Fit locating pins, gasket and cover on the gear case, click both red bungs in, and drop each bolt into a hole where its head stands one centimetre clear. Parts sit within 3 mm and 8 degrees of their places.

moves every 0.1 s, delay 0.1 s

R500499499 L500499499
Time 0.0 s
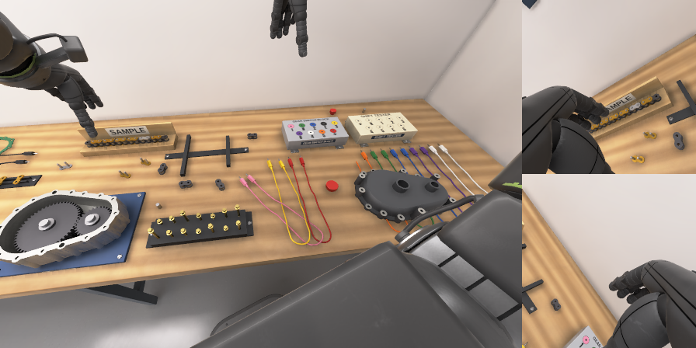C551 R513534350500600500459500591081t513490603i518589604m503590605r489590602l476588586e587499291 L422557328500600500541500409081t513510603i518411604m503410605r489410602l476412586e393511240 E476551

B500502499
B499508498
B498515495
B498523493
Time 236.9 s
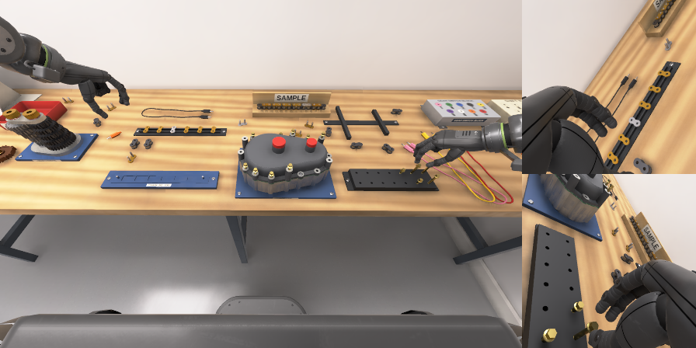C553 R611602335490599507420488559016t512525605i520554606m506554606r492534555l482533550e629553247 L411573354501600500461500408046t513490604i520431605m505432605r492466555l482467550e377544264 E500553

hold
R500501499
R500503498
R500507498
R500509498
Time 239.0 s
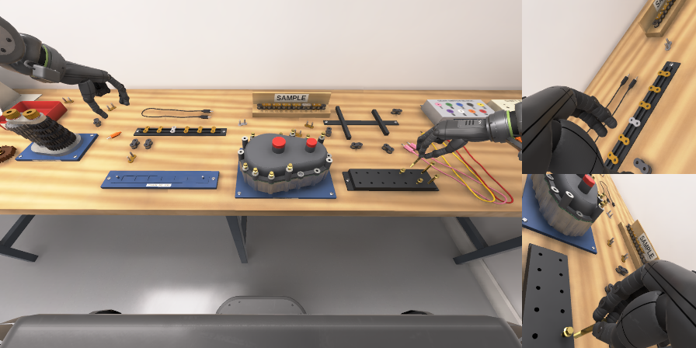C553 R602592334491599507420488559000t513533604i520544605m505547605r492533550l482533545e629553246 L411573354501600500461500408046t513490604i520431605m505432605r492466555l482467550e377544264 E500553

R440476496t500508497i499497499m500495498r500501498l500501498
R434480496t500509497m500494497e498490511 Le501500501
R431484496t500509497i499496499e496487516
R430488495r500501499l500501499
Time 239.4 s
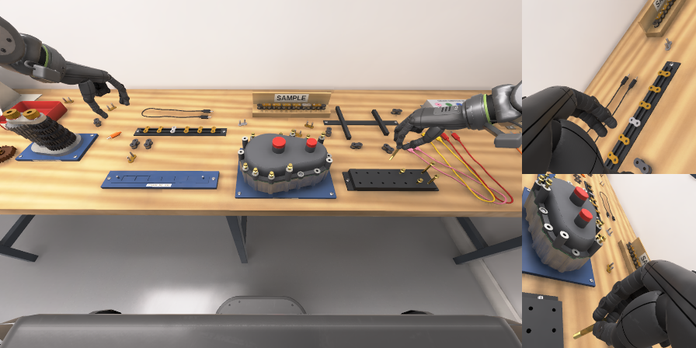C553 R580584334491599507420488559000t513534604i520544605m505547605r492534548l482534543e628550249 L411573354501600500461500408046t513490604i520431605m505432605r492466555l482467550e377545264 E500553

R431491495t499509497m500493497
R433494495
R439496496500500501500
R447498496r500501499
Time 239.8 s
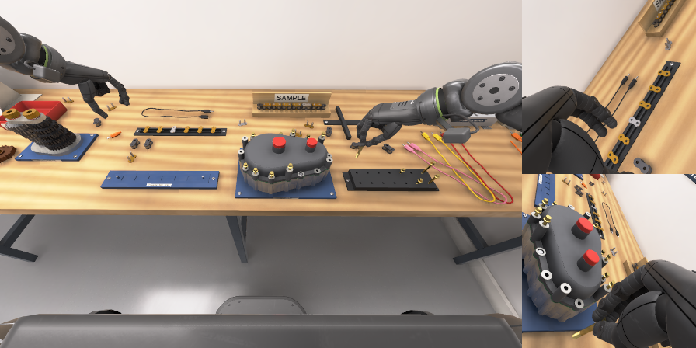C553 R557582332491599507420489559000t512534604i520543605m506547606r492535548l482535543e626545258 L411573354501600500461500408046t513490604i520431605m505432605r492466555l482467550e377545264 E500553

R461499497e490486522
R475500497
R488500498
hold
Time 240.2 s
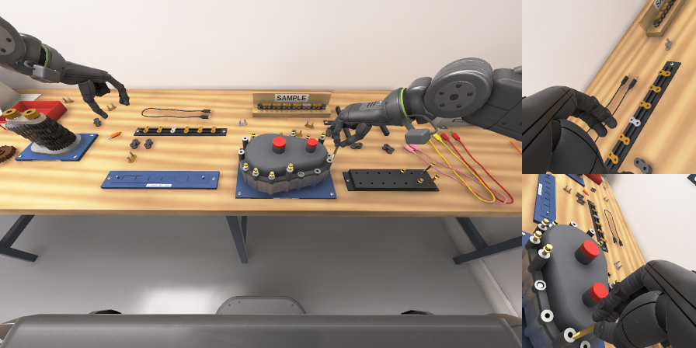C553 R546582332491599507420488559000t512534604i520543605m506547606r492536547l482535543e623541264 L411573354501600500461500408046t513490604i520431605m505432605r492466555l482467550e377545264 E500553

hold
R500500499
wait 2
R500501498503500499500
R499503497506500499500
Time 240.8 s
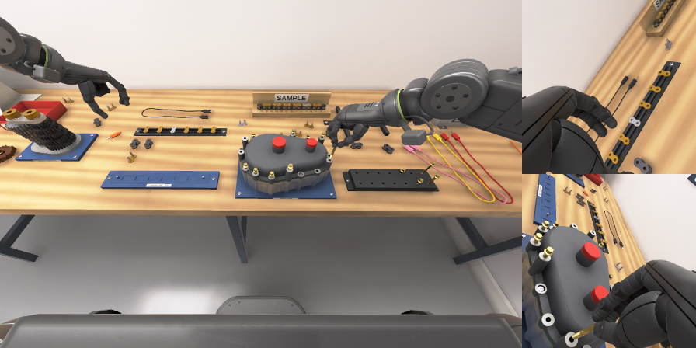C553 R545582332491599508420488559000t512534604i520543605m506548606r492536547l482535543e623541264 L411573354501600500461500408046t513490604i520431605m505432605r492466555l482467550e377545264 E500553

R499504497
R500505497
R500506498
R501507499i499498500m499492496
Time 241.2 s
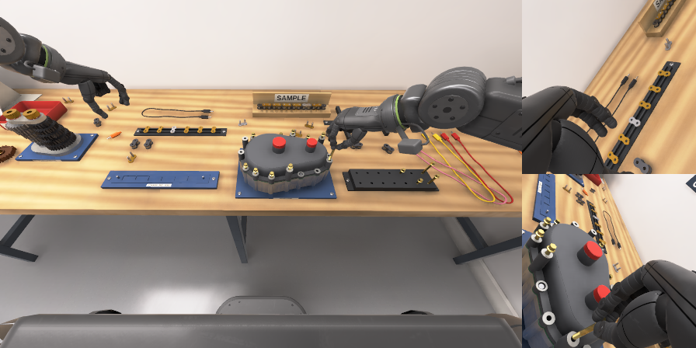C553 R545584331491599512420486558000t512534604i520543605m506548606r492536547l482535543e623542263 L411573354501600500461500408046t513490604i520431605m505432605r492466555l482467550e377545264 E500553

R500507499
R500506499
R500506499t502510497i499496498m500493497
R501507499
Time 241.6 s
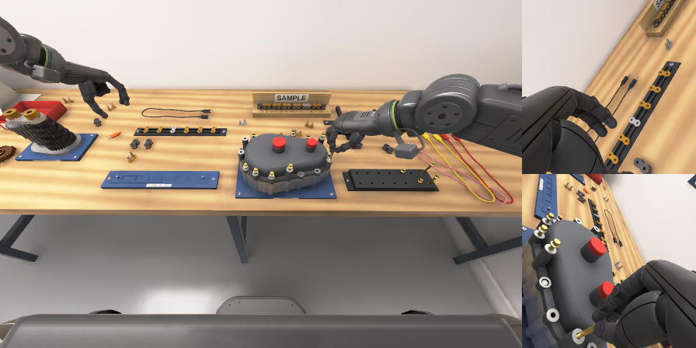C553 R545586331491599512420486558000t512534604i520543605m505548606r492536547l482535543e623543263 L411573354501600500461500408046t513490604i520431605m505432605r492466555l482467550e377545264 E500553

R501507499
R501506499
R500506499
R500506499
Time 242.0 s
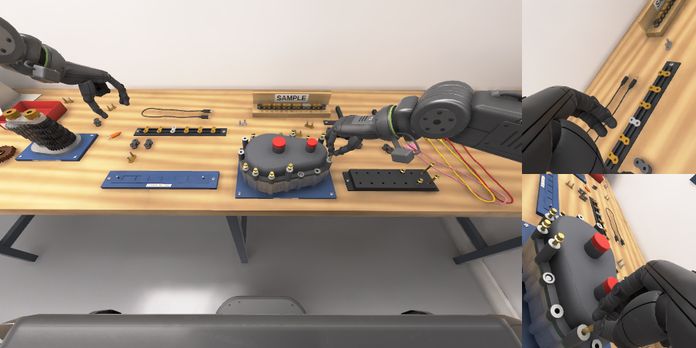C553 R545589331491599512420486558000t513535604i520543605m505548606r492536547l482535543e624544264 L411573354501600500461500408046t513490604i520431605m505432605r492466555l482467550e377545264 E500553

R500506499
R500504499
hold
hold
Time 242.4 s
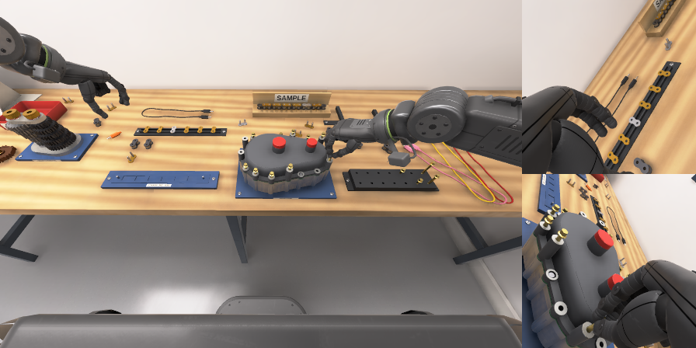C553 R545591331491599512420486558000t513535604i520543605m505548606r492536547l482535543e624544264 L411573354501600500461500408046t513490604i520431605m505432605r492466555l482467550e377545264 E500553

hold
R500499499500502500500t501508497r500500501l500500501
R500499499500503500500t500501499i500502500m500498498r500498502
R500499499500503500500t500494500i501507500m500503499r500499504l501498504
Rt500491500i501509500m500505499r500498507l501498506
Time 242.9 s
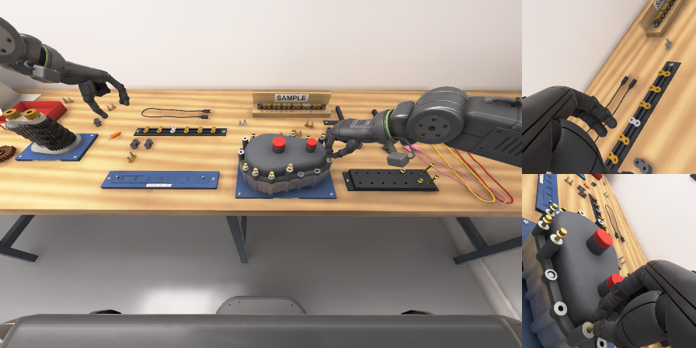C553 R545591331491599512421486560002t513533604i520545605m505549606r492535549l482535544e624544264 L411573354501600500461500408046t513490604i520431605m505432605r492466555l482467550e377545264 E500553

Rt499491501i500509501m500505500
Ri499505500m500503500
R501497499500501500500t500498500i499501500l500500501
R504494499500503500500i500501500m500501500r500500501l500500501
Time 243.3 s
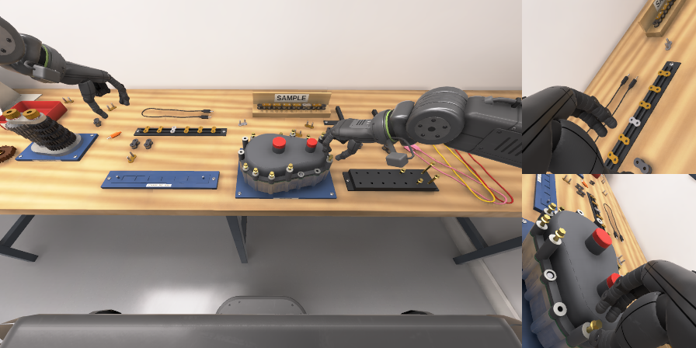C553 R545591331492599512422486561016t512525605i520553605m505553605r492533555l482533549e624544264 L411573354501600500461500408046t513490604i520431605m505432605r492466555l482467550e377545264 E500553

R512492499500508500500
R524492500500513500500t500501500m500499500
R540496501499518501500t500505499i500498499m500497499r500501499
R554500502499520501500t500501500i500499500m500499500r500501500
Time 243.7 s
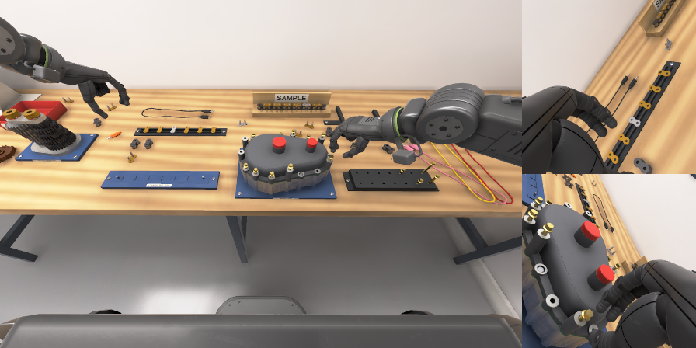C553 R553588332493599513431486571014t513526604i520554605m505553605r492534555l482533550e626546258 L411573354501600500461500408046t513490604i520431605m505432605r492466555l482467550e377545264 E500553

R564506503498521500500t500503500i499498500m500499500
R569509503498520500500t500497501i500501501m500502501r500500501
R570513504499519500500i500501500
R569516503499518500500
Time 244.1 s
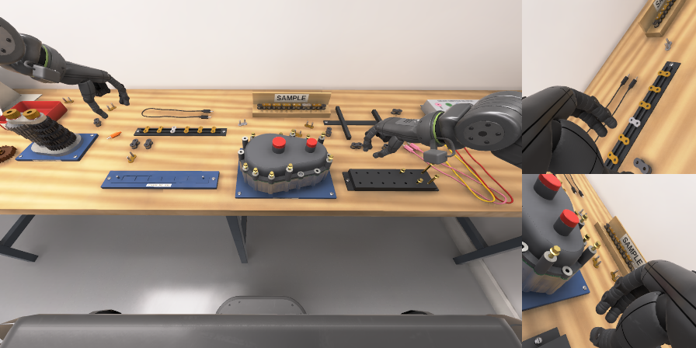C553 R576591333495599512451487586015t513526604i520553605m505553606r492534556l482533550e629553245 L411573354501600500461500408046t513490604i520431605m505432605r492466555l482467550e377545264 E500553

R564521503499518500500
R557524502499518500500
R546528502499517500500
R535530501499516500500e499507493
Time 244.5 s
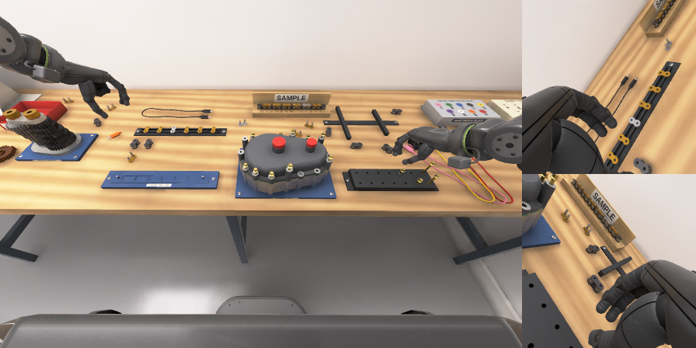C553 R596599334496599512471488595016t513525605i520554605m505554606r492534556l482533550e630556237 L411573354501600500461500408046t513490604i520431605m505432605r492466555l482467550e377545264 E500553

R522526500500513500500e499505497
R512520499500509500500e499504499
R505511499e499502500
hold
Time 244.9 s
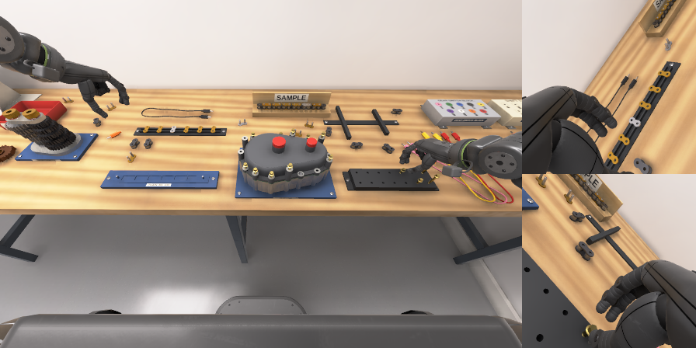C553 R603607335498599512483488598016t513525605i520554605m505554606r492534556l482533550e630558235 L411573354501600500461500408046t513490604i520431605m505432605r492466555l482467550e377545264 E500553

hold
hold
hold
R499501499
R499503499
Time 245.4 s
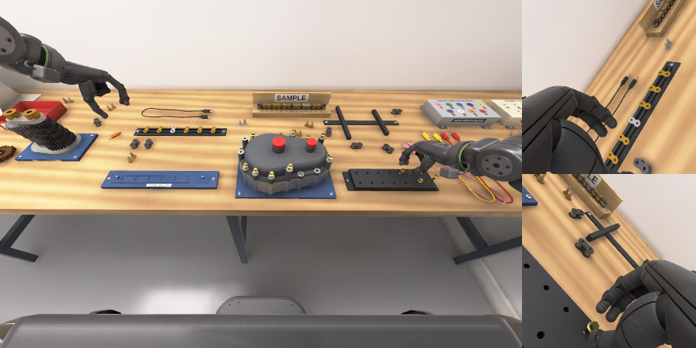C553 R603608335498599512483488598016t513525605i520554605m505554606r492534556l482533550e630558236 L411573354501600500461500408046t513490604i520431605m505432605r492466555l482467550e377545264 E500553

R500506499500501500500
R500508499
R500508499
R500506499
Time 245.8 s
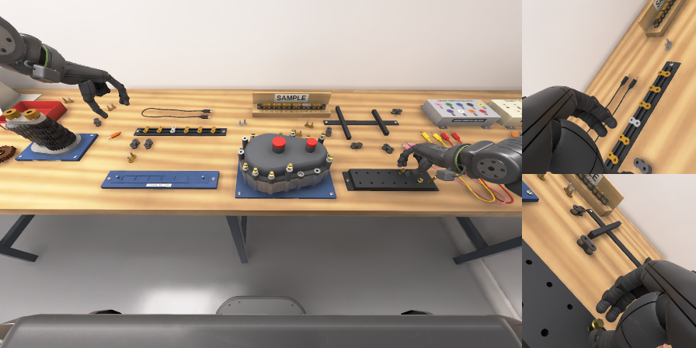C553 R603610335498599512484488598016t513525605i520554605m505554606r492534556l482533550e630558236 L411573354501600500461500408046t513490604i520431605m505432605r492466555l482467550e377545264 E500553

R500503499
hold
hold
Rt500504500i500498500m500496500
Rt500506500i500496500m500494500
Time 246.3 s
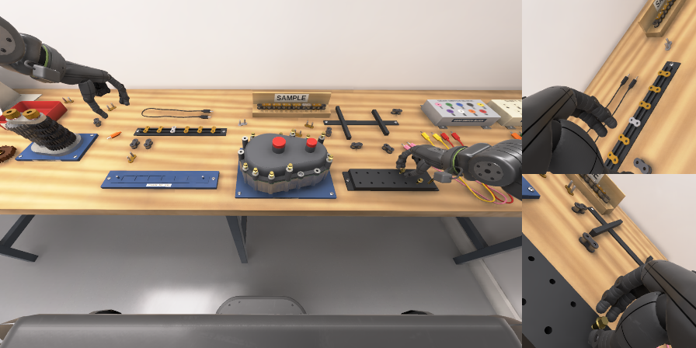C553 R603611335498599512484488598016t513525605i520554605m505554606r492534556l482533550e630558236 L411573354501600500461500408046t513490604i520431605m505432605r492466555l482467550e377545264 E500553

Rt500506500i500496500m500494500
Rt500505500i500495500m500494499
Rt500502500i500495500m500499499
Rt500500499i500495500
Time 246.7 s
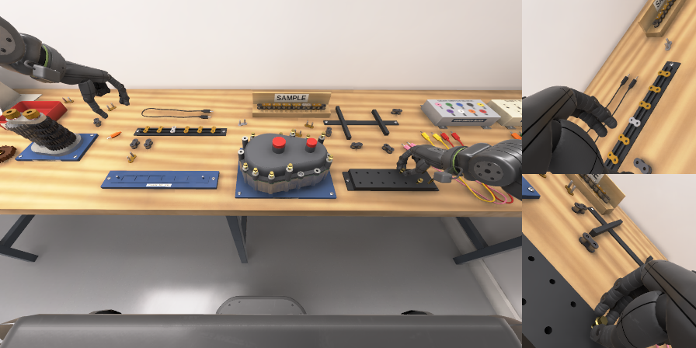C553 R603611335498599512484488598006t513530605i520549605m505548606r492534556l482533550e630558236 L411573354501600500461500408046t513490604i520431605m505432605r492466555l482467550e377545264 E500553

Rt500505498i500499499m500498499
Rt501510497i499498499m500495499r500500498l500500499
R500499499l500500498
R500496499i499497499m500495498r500500497
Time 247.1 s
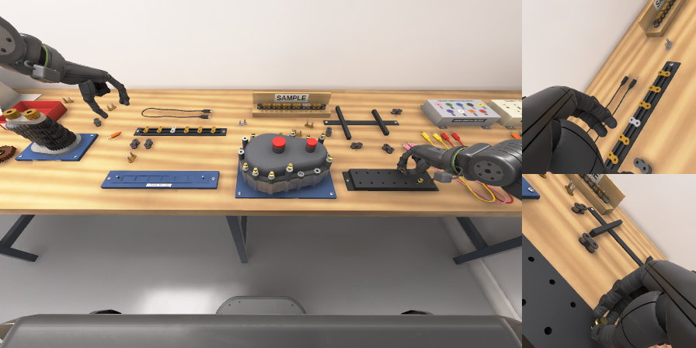C553 R603611335498599512484488598003t513532604i520548605m505547605r492534555l482533549e630558236 L411573354501600500461500408046t513490604i520431605m505432605r492466555l482467550e377545264 E500553

R499492499l501500498
R496483500r500500498l501500498
R492474500500500501500r500500498
R482468501500500502500r499500498l500500498
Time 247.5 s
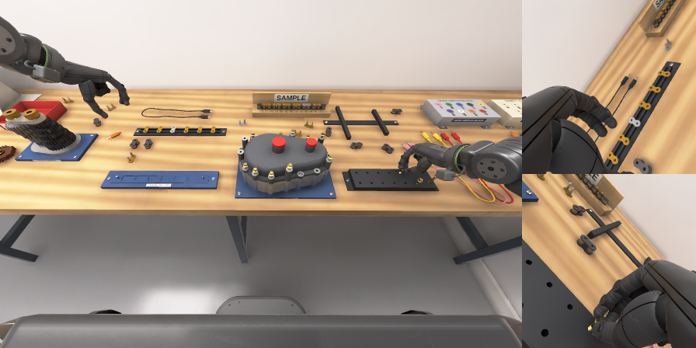C553 R602607335498599512484488598001t513533604i520548605m506546605r492534552l483533547e629558236 L411573354501600500461500408046t513490604i520431605m505432605r492466555l482467550e376545264 E500553

R471468501500500503500
R458472503500500503500r500501499l500501499
R448476504500500503500r500501499
R439481505500500503500
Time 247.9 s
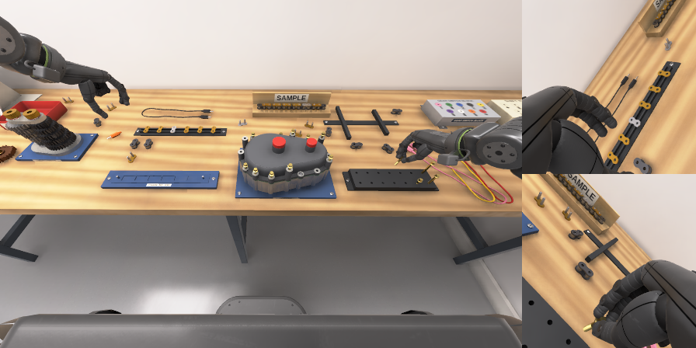C553 R591597336495599512484488598001t513533604i520548605m506546605r492534550l482534545e629554241 L411573354501600500461500408046t513490604i520431605m505432605r492466555l482467550e377545264 E500553

R435485504500500504500
R434490504500500504500
R436493504500499504500
R441497504500499504500
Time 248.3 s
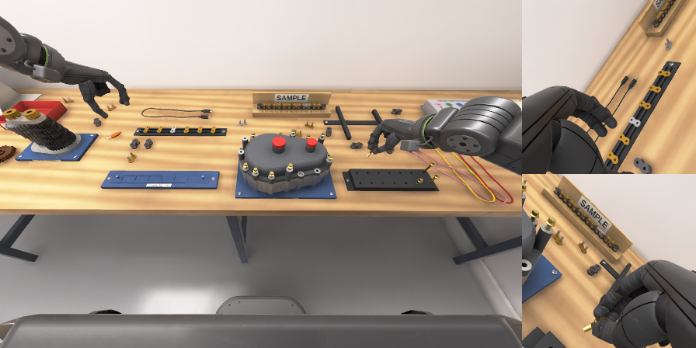C553 R568592338491599511485487598001t513533604i520548605m506546605r492535550l482534545e627548256 L411573354501600500461500408046t513490604i520431605m505432605r492466555l482467550e377545264 E500553

R449499503501500504500
R463500502501500504500e486488529
R476501501500500503500e491493519
R488501500e494496511
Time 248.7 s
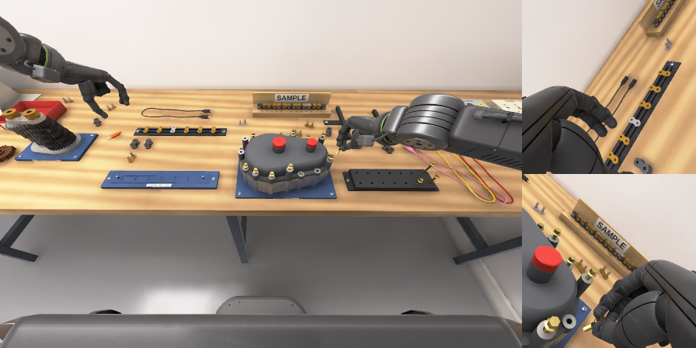C553 R551592339487598512485486598001t513533604i520548605m506546605r492535550l482534545e622544267 L411573354501600500461500408046t513490604i520431605m505432605r492466555l482467550e377545264 E500553

hold
hold
R501499499501500501500
hold
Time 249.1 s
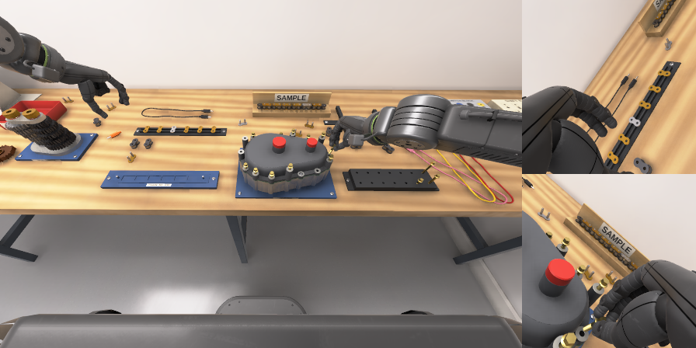C553 R549592340486598511485487598001t513533604i520548605m506546605r492535550l482534545e621543269 L411573354501600500461500408046t513490604i520431605m505432605r492466555l482467550e377545264 E500553

hold
R500500499499500499500
R499501499497500496500
R498502500496500493500
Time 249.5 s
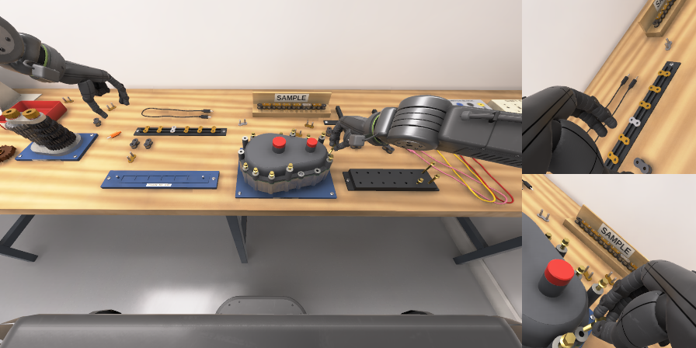C553 R549592340486598511485487598001t513533604i520548605m506546605r492535550l482534545e621543269 L411572354501600500461500408046t513490604i520431605m505432605r492466555l482467550e377545264 E500553

R498504500497500493500
R499505499
R500506499
R501506499
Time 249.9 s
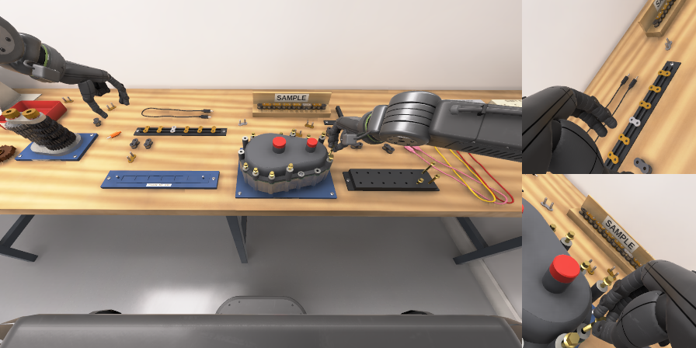C553 R549594340493599508485491598001t513533604i520548605m506546605r492535550l482534545e619542272 L411573354501600500461500408046t513490604i520431605m505432605r492466555l482467550e377545264 E500553

R501506499
R501504499
hold
hold
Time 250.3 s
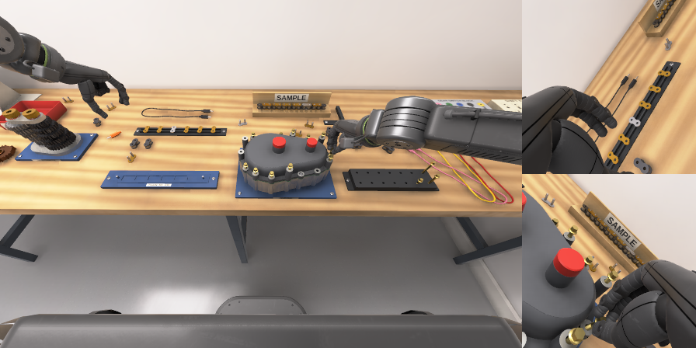C553 R549596340493599508485491598001t513533604i520548605m506546605r492535550l482534545e619543272 L411573354501600500461500408046t513490604i520431605m505432605r492466555l482467550e377545264 E500553

Rt500507498r500501499l500500499
hold
Rr500501499
hold
R501500499
hold
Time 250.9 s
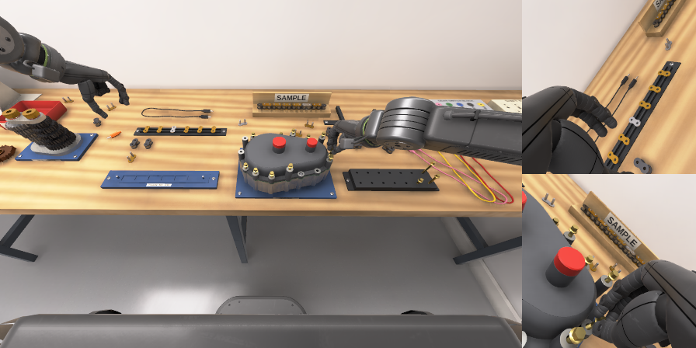C553 R549596340493599508485491598001t513534604i520548605m506546605r492536549l482534544e619543272 L411573354501600500461500408046t513490604i520431605m505432605r492466555l482467550e377545264 E500553

hold
R501500499500498500500t500505498i499498499m499497498
R501499499500497500500t500500499i500501499m500501499r500500502l500500501
Rt499494500i500504500m500505500r500498505l500499503
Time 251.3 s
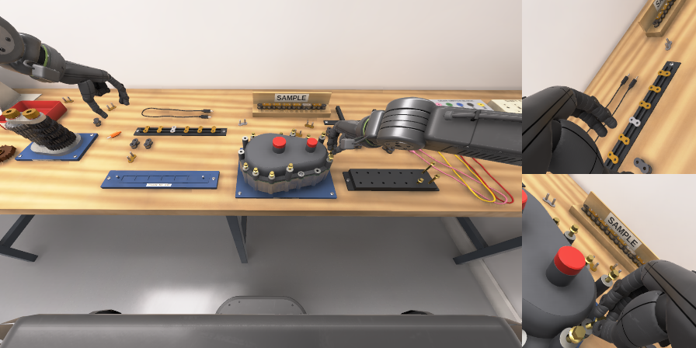C553 R549596340493599508483491598001t513534604i520549605m505547605r492536549l482534544e620543272 L411573354501600500461500408046t513490604i520431605m505432605r492466555l482467550e377545264 E500553

Rt499492500i500504500m500506500r500499503l501498504
Rt499492501i500504501m500506501r500500502
R500499499t500496500i500502500m500503500r500500502l500499502
R501496499t500499500m500501500
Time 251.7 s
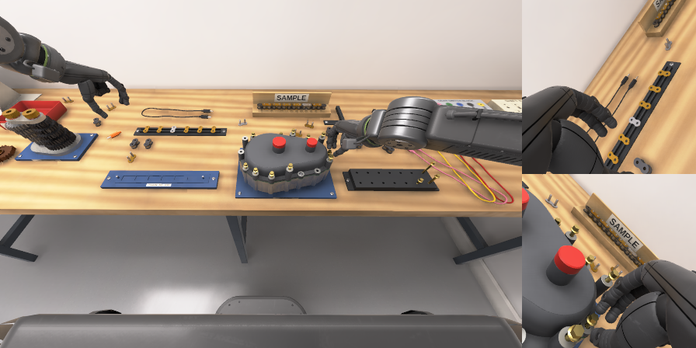C553 R549596340493599508482491598015t512526604i520553605m505553606r492535553l482532548e620543272 L411573354501600500461500408046t513490604i520431605m505432605r492466555l482467550e377545264 E500553

R503492499t500499500i500501500l500500501
R511486498r500500501
R522482497501500499500l500501501
R537482496
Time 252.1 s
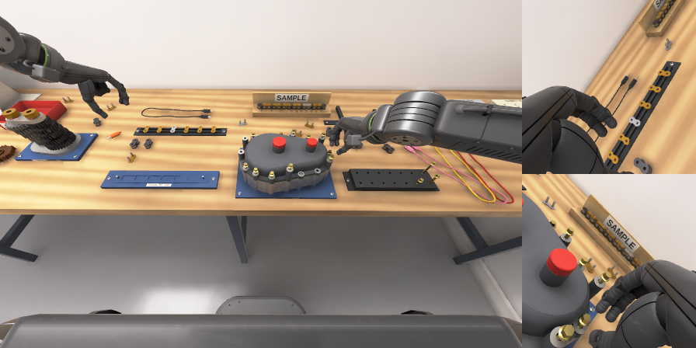C553 R553592339493599508482491598016t512525604i520554605m505553605r492534555l482532549e621543268 L411573354501600500461500408046t513490604i520431605m505432605r492466555l482467550e377545264 E500553

R551485495501500499500
R562491494501501499500
R567495494
R570500494
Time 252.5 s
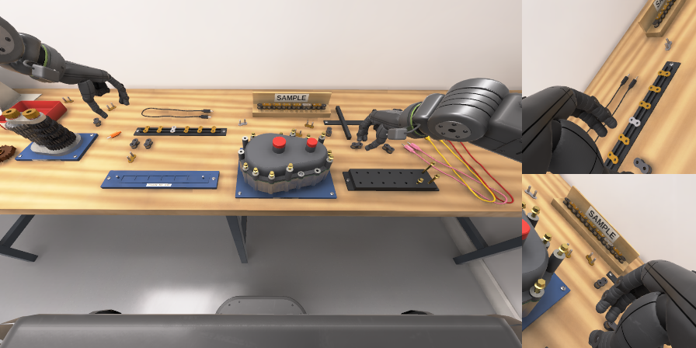C553 R572588338494599509482490598016t512525604i520554605m505553605r492534555l482533550e628548253 L411572354501600500461500408046t513490604i520431605m505432605r492466555l482467550e377545264 E500553

R570502494501500498500
R570506494
R568508494501500498500
R564512494501501498500
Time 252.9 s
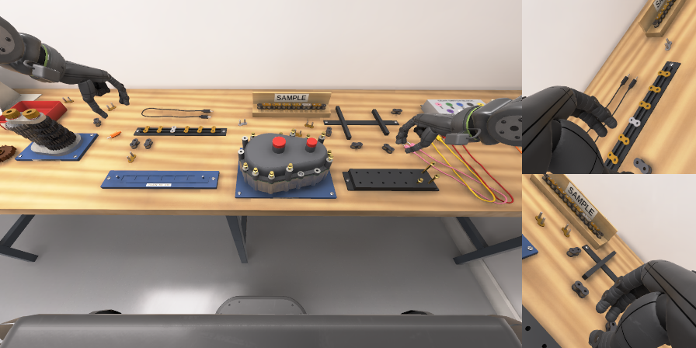C553 R597589336495599510482489598016t512525604i520554605m505553605r492534555l482533550e630555239 L411573354501600500461500408046t513490604i520431605m505432605r492466555l482467550e377545264 E500553

R558516494
R548519495501501498500e499509487
R537521496e499507492
R524519497e499506497
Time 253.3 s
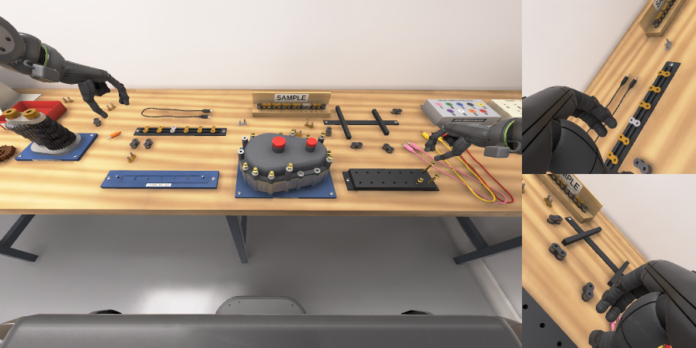C553 R615596335497599511483489598016t512525604i520554605m505553605r492534555l482533550e630558233 L411572354501600500461500408046t513490604i520431605m505432605r492466555l482467550e377545264 E500553

R514514498
hold
R502503499
hold
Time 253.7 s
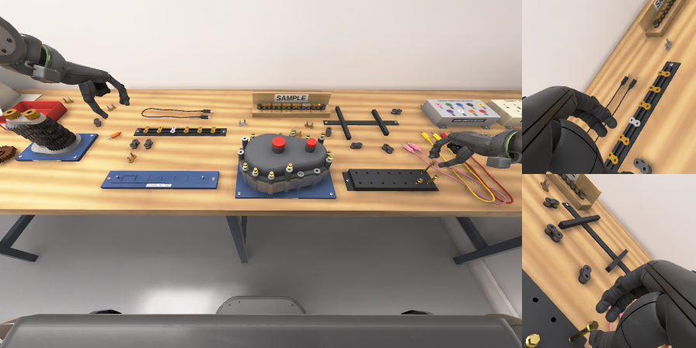C553 R619600335497599511483488598016t512525604i520554605m505553605r492534555l482533550e630559233 L411573354501600500461500408046t513490604i520431605m505432605r492466555l482467550e377545264 E500553

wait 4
R499499499
hold
R499499499
R499499499
hold
hold
R500501499
R500503499
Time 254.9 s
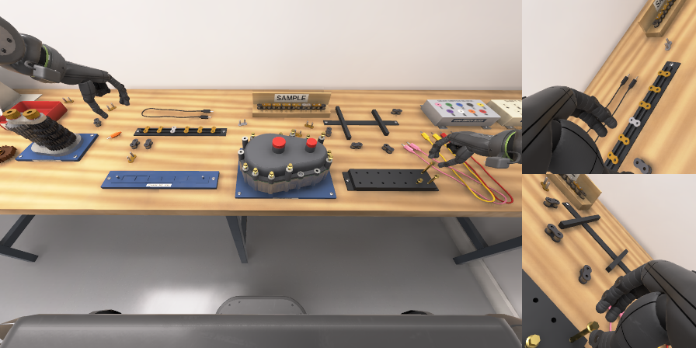C553 R619600335497599511483488598016t512525604i520554605m505553605r492534555l482533550e630559233 L411573354501600500461500408046t513490604i520431605m505432605r492466555l482467550e377545264 E500553

R499506499
R499508499501500499500
R499508499
R500506499t500503500i500497500m500497500
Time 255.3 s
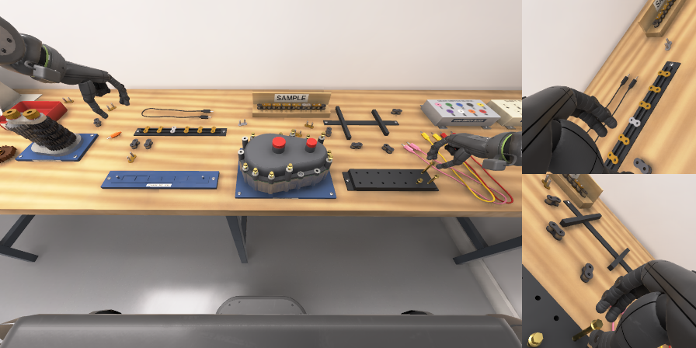C553 R619603335498599512483488598016t512525604i520554605m505553605r492534555l482533550e630559233 L411573354501600500461500408046t513490604i520431605m505432605r492466555l482467550e377545264 E500553

Rt500505500i500495500m500495500
Ri500494500m500495500
Rt500504500i500494500m500495500
Rt500504500i500494500m500495500
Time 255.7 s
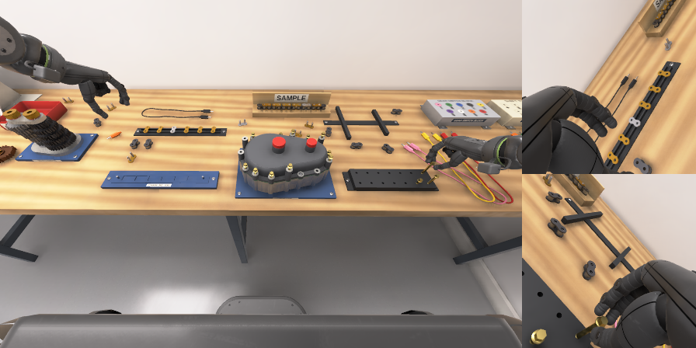C553 R619604335498599512483488598007t512529604i520549606m505549605r492534555l482533550e630559233 L411573354501600500461500408046t513490604i520431605m505432605r492466555l482467550e377545264 E500553

Rt501500500i500498500m500498500
Rt501505498i499497498m500498498
Rt501508497i499497498m500498498r500500498l500500498
R499499499
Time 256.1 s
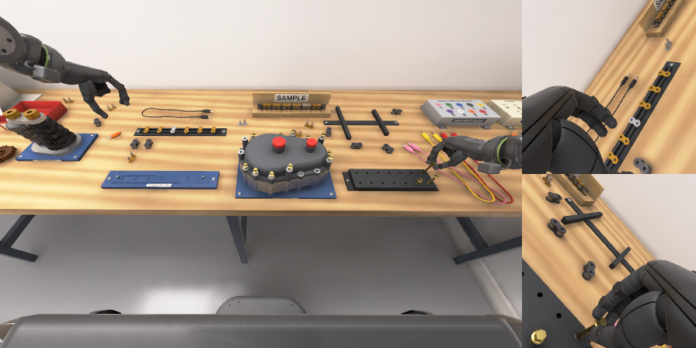C553 R619604335498599512483488598004t513530604i520546605m505546605r492534555l482533550e630559233 L411573354501600500461500408046t513490604i520431605m505432605r492466555l482467550e377545264 E500553

R499496499t500507498i499496499m500497499r500500498l501500498
R499491499r500500498l501500498
R497482499r500500498
R493473500r500500498
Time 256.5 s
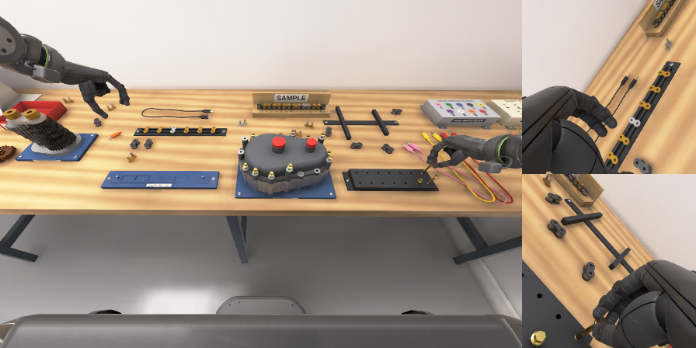C553 R618602335498599512483488598002t513532604i520546605m506546605r492534552l482533547e629559233 L411573354501600500461500408046t513490604i520431605m505432605r492466555l482467550e377545264 E500553

R485467501
R476465502
R466466503t501507498i499495498m499496498r500501499l500501499
R457469504t501509497r500501498
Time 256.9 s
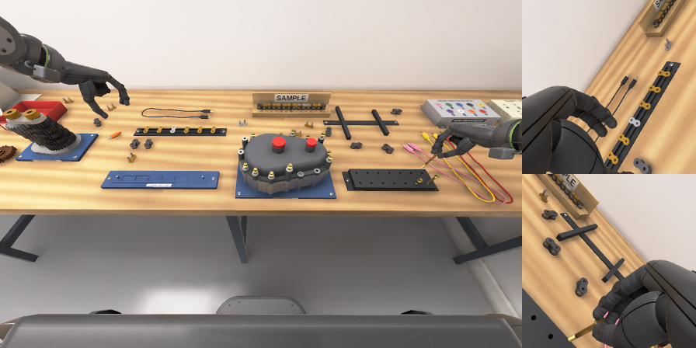C553 R612591335498599512483488598001t513532604i520546605m506546605r492534551l482533546e630557235 L411573354501600500461500408046t513490604i520431605m505432605r492466555l482467550e377545264 E500553

R449472504
R443475505t501509497m500495498r499500498l500500498
R437477506
R434480506i498495498m500494497r500501498
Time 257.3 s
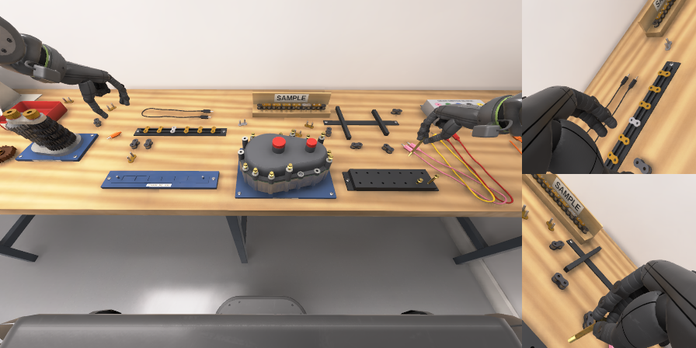C553 R594581337499599512483488598000t513534603i520545605m505546605r492535549l482534545e629552243 L411573354501600500461500408046t513490604i520431605m505432605r492466555l482467550e377545264 E500553

R431482506e490473542
R430484506e486469545
R430486507e481467548
R430488507e475468551
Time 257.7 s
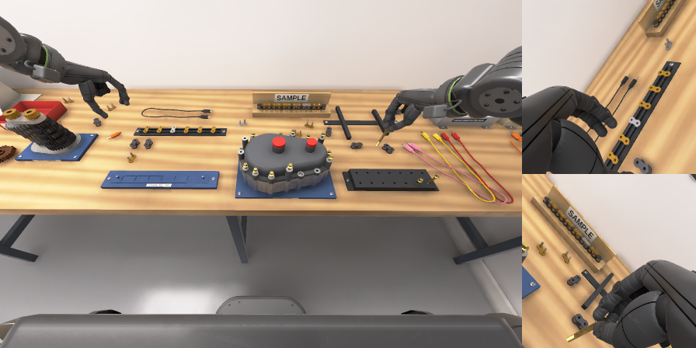C553 R570575340499599512483488598000t513534603i520545605m505546605r492536547l482534544e625541259 L411573354500600500461500408046t513490604i520431605m505432605r492466555l482467550e377545264 E500553

R429490506e469468552
R429491506e463470552
R429493506e457472551
R429494507e452475549
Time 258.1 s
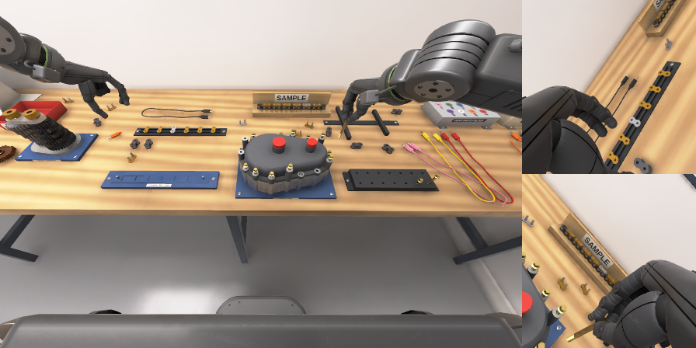C553 R545572343499599512483488598000t513534603i520545605m505546605r492536547l482534544e613531277 L411573354500600500461500408046t513490604i520431605m505432605r492466555l482467550e377545264 E500553

R430496506e448478545
R432498506e446482541
R435499506e445487536
R439501506e446491531
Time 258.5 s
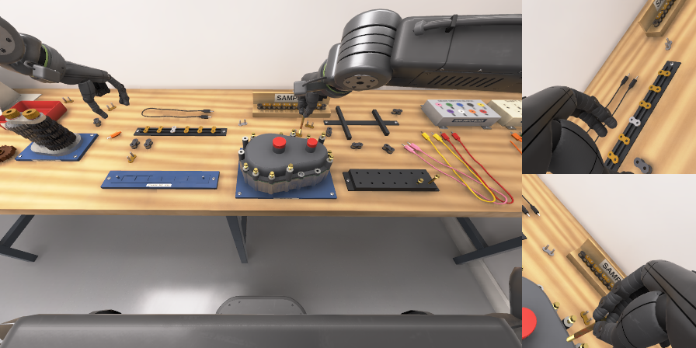C553 R520570346499599512483488598000t513534603i520545605m505546605r492536547l482534544e594523292 L411573354501600500461500408046t513490604i520431605m505432605r492466555l482467550e377545264 E500553

R443504505e448496527
R448507504e451499523
R456510504e457503519
R464512504e464505514
